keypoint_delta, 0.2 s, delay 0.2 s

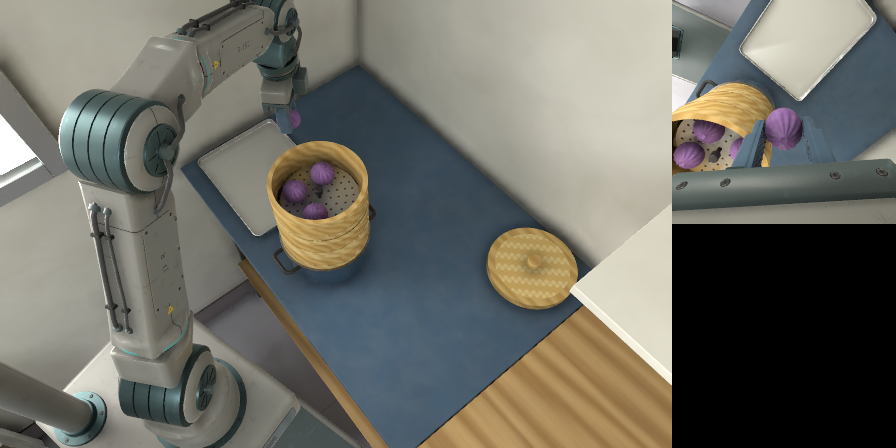R -131 751 680, 0 100 0, 13 0 99, 39. Camera 1042, -5 86 51, 100 5 0

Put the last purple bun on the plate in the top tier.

R559495422501500504500500495
